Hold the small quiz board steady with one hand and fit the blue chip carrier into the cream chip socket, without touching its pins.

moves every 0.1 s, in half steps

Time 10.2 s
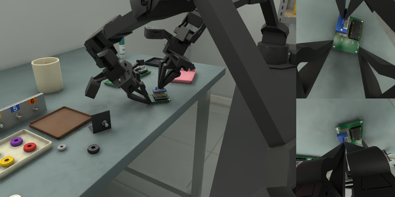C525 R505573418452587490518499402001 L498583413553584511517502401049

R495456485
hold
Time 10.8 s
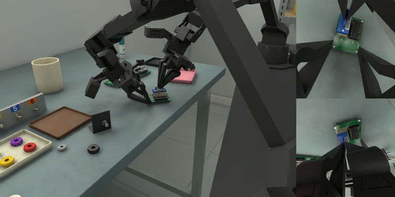C525 R504573417451586489518497402001 L498583413553584511517502401049

R499476496495500505500
R499478496
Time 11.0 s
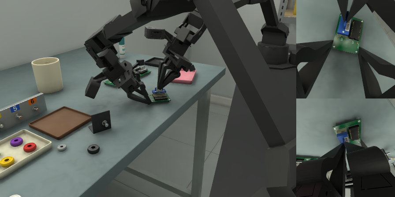C525 R504574417450586488518497402001 L498583413553584511517502401049

R501480496
R501480496496502501500
hold
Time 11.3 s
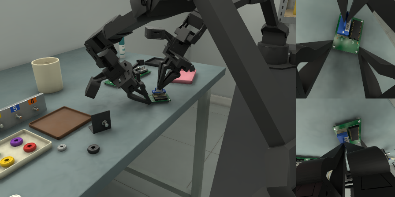C525 R504574417450586488518497402001 L498583413553584511517502401049

hold
R504496497500500498500
R506510501505500495500
R511526504507500493500
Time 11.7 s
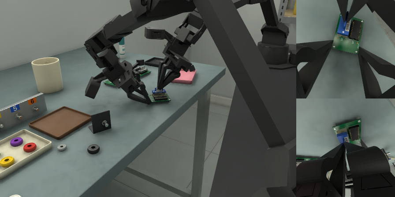C525 R504574417450586489518497402001 L498583413553584511517502401049

R516542507508500490500
R520556510510502488500
